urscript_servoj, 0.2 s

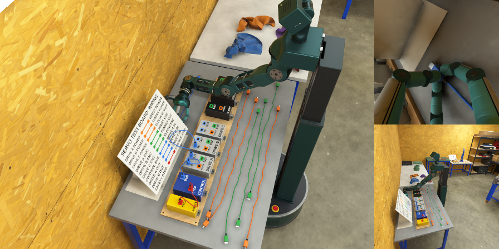R joints 11 40 40 86 -99 79, 572 127 18, 1 74 -67, -1 -67 -74, 6, tips 0 -1 142, 14 8 151, -14 8 150. Torso joints 625. Base. Camera 43 1266 1556, 24 -58 -78, -94 -32 -5
servoj([0.1852, 0.7002, 0.6946, 1.4993, -1.7356, 1.3836])
rq_move(245)
set_thumb([0.000, -0.001, 0.142])
set_index([0.014, 0.008, 0.151])
set_middle([-0.014, 0.008, 0.150])
set_torso([0.625])
set_base([0.000, 0.000, 0.0000])

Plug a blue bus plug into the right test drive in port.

servoj([0.1866, 0.6924, 0.7177, 1.5015, -1.7382, 1.3991])
set_thumb([0.000, 0.002, 0.142])
set_index([-0.014, -0.008, 0.129])
set_middle([0.014, -0.008, 0.129])
set_base([0.000, 0.000, 0.0004])
